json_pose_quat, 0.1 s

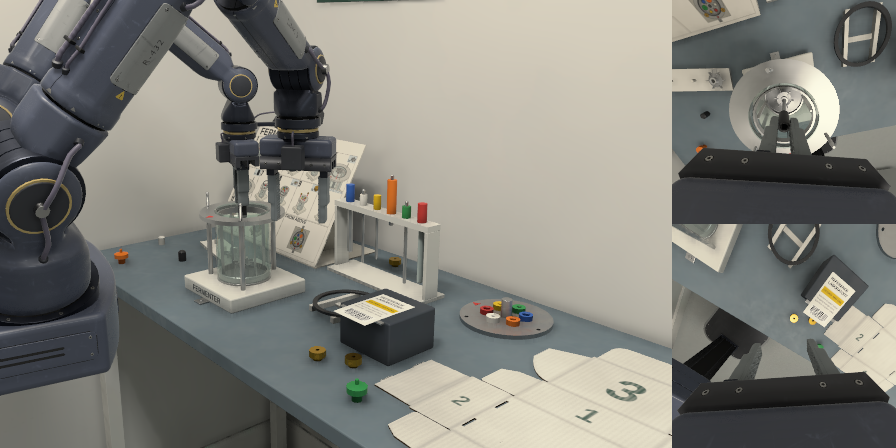R 462 -93 1002, 0 0 -100, 77 -64 0, 65. L 490 224 955, 0 0 -100, -13 -99 0, 15. Base. Camera -10 -1057 1290, 47 84 -27, 87 -49 0
{"right": {"position": [0.462, -0.093, 1.002], "rotation": [0.001, 0.906, 0.424, -0.001], "gripper": 0.065}, "left": {"position": [0.490, 0.224, 0.955], "rotation": [0.001, -0.998, 0.063, -0.002], "gripper": 0.015}, "base": [0.000, 0.000, 0.000]}

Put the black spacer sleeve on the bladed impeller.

{"right": {"rotation": [0.001, 0.906, 0.424, 0.000]}, "left": {"position": [0.490, 0.223, 0.953], "gripper": 0.000}}
